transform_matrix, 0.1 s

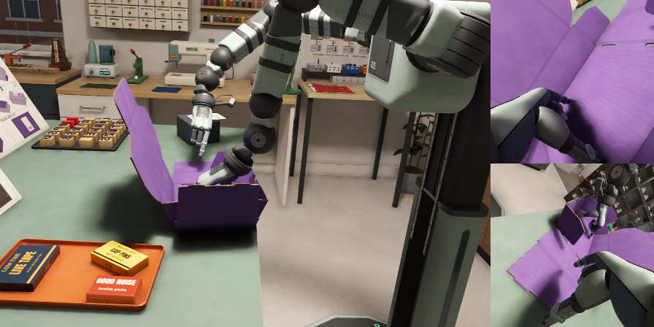R 542 -155 54, 15 -2 -99, -5 100 -2, 61, tips 13 -10 103, 13 89 103, 5 37 62, -8 33 56. L 500 123 10, 0 -1 -100, -100 3 0, 63, tips 12 12 102, 12 -90 104, 5 -37 63, -8 -34 56. Base. Camera 472 964 442, -5 -93 -36, -100 3 5
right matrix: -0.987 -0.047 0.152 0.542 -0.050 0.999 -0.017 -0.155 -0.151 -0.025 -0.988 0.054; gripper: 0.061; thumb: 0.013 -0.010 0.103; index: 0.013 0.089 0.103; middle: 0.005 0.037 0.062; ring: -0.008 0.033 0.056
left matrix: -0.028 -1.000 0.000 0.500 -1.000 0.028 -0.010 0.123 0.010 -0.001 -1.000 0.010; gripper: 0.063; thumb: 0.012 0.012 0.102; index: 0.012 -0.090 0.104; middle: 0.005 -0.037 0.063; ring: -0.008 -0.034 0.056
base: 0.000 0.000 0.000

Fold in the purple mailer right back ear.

right matrix: -0.953 -0.007 0.302 0.586 -0.017 0.999 -0.030 -0.167 -0.302 -0.033 -0.953 0.047; thumb: 0.013 -0.010 0.104; index: 0.013 0.089 0.104; middle: 0.005 0.036 0.062; ring: -0.008 0.034 0.056
left matrix: -0.024 -1.000 0.009 0.500 -1.000 0.024 -0.007 0.125 0.007 -0.009 -1.000 0.001; gripper: 0.048; thumb: 0.013 0.006 0.104; ring: -0.008 -0.033 0.056
